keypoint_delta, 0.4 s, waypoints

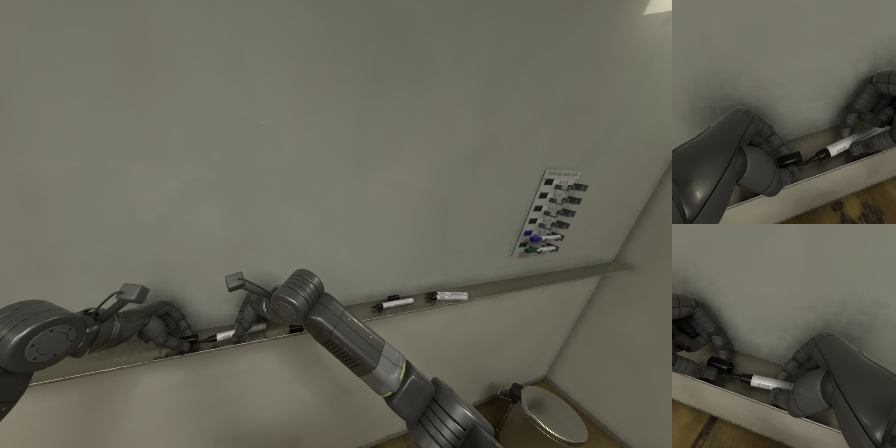R -187 410 385, -50 85 -14, -31 -2 95, 3, tips 15 34 125, 16 58 126, 7 45 63, -10 43 56, -22 41 51. L -282 410 354, 49 85 19, 31 3 -95, 5, tips 16 -32 124, 15 -61 126, 7 -44 66, -10 -42 59, -22 -40 54. Base. Head -17 6. Camera 1232, 3 35 94, 100 -8 0

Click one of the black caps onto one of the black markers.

R501507500498500505501500497t501513496i502488496m500499500r500499500l500500500 L500507500499500506502500496t501495499i501504498m500500500r500500500l500500500 B500500500
